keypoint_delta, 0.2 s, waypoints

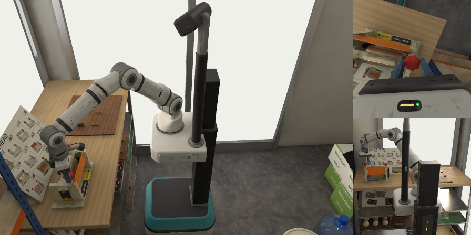R -453 914 756, 1 100 1, 38 0 -92, 42. Base. Camera 1099, 0 62 78, 100 -1 0

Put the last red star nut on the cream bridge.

R498504498504500491496500509 B500500500
